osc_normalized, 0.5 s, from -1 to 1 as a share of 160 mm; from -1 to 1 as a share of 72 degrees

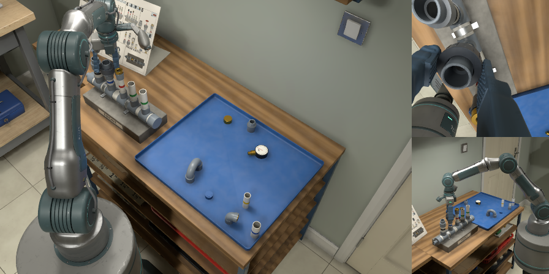R 521 387 202, 0 0 -100, 77 -64 0, 54. Base. Camera -138 -607 1209, 48 40 -78, 65 -76 1

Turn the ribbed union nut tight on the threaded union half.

[0.022, -0.013, 0.166, 0.004, -0.005, -0.002, -0.45, 0.000, 0.000, 0.000]
